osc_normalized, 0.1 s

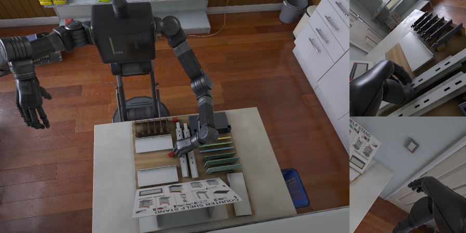R 473 -282 1277, 0 0 -100, 100 0 0, 96, tips 15 -12 123, 21 106 124, 4 106 125, -13 107 122, -28 104 102. L 530 228 860, 0 0 -100, 1 100 0, 16, tips 15 -35 124, 21 -65 125, 4 -68 125, -13 -60 121, -27 -63 109. Base. Camera 930 77 1981, -47 11 -88, 15 99 4

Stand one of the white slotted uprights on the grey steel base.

[-0.003, -0.001, 0.001, 0.000, 0.000, 0.000, -1.00, 0.000, 0.000, 0.000, 0.000, 0.000, 0.000, 0.000, 0.000, 0.000, 0.000, 0.000, 0.000, 0.000, 0.000, 0.000, -0.006, 0.008, 0.074, 0.000, 0.000, 0.000, 0.97, 0.000, 0.000, 0.000, 0.000, 0.000, 0.000, 0.000, 0.000, 0.000, 0.000, 0.000, 0.000, 0.000, 0.000, 0.000, 0.000, 0.000, 0.000]
